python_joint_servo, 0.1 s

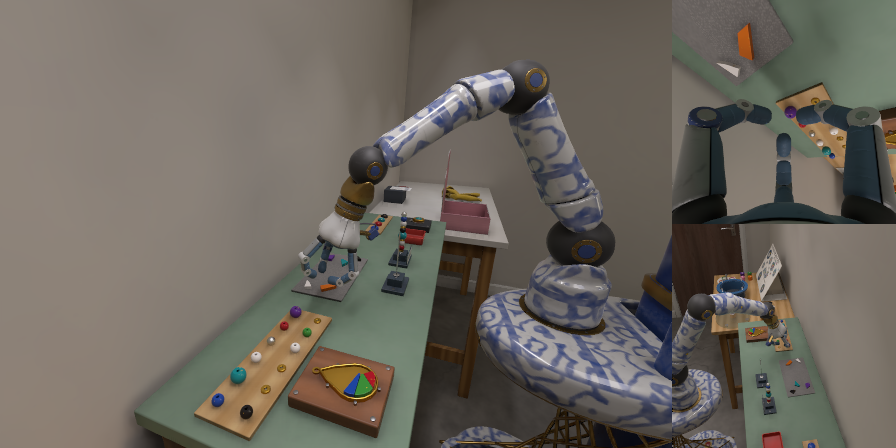R joints 9 24 30 103 -20 37 -76, 574 144 82, 34 10 -93, -30 95 -1, 31, tips 0 -24 133, 20 12 133, -20 12 133. Torso joints 504. Base. Camera 397 710 405, 24 -92 -32, -97 -25 1
arm.servo_j([0.153, 0.411, 0.531, 1.791, -0.354, 0.648, -1.331])
arm.gripper.move(0.031)
arm.move_thumb(0.000, -0.024, 0.133)
arm.move_index(0.020, 0.012, 0.133)
arm.move_middle(-0.020, 0.012, 0.133)
torso.move(0.504)
base.move(0.000, 0.000, 0.000)

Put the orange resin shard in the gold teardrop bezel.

arm.servo_j([0.172, 0.536, 0.489, 1.598, -0.324, 0.914, -1.347])
arm.move_index(0.021, 0.012, 0.132)
arm.move_middle(-0.021, 0.011, 0.133)
